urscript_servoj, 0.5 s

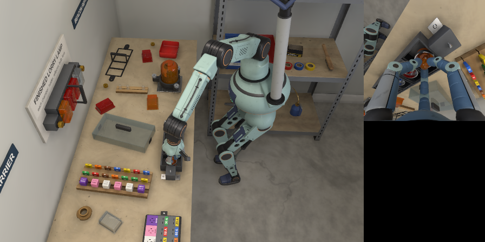R joints -46 54 64 -14 59 49, 440 441 65, 6 -10 -99, 99 9 5, 13, tips 0 -14 146, 13 7 146, -12 7 146. Torso joints 271. Base. Camera 506 1306 1323, -8 -65 -76, -99 12 0
servoj([-0.8060, 0.9359, 1.1251, -0.2520, 1.0304, 0.8499])
rq_move(232)
set_thumb([0.000, -0.014, 0.146])
set_index([0.013, 0.007, 0.146])
set_middle([-0.012, 0.007, 0.146])
set_torso([0.271])
set_base([0.000, 0.000, 0.0000])

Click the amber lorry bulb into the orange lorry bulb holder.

servoj([-0.7517, 0.9109, 1.1754, -0.1172, 0.9510, 0.7188])
rq_move(254)
set_thumb([0.000, -0.003, 0.140])
set_index([-0.004, -0.001, 0.136])
set_middle([0.003, -0.001, 0.137])
set_base([0.000, 0.000, -0.0003])
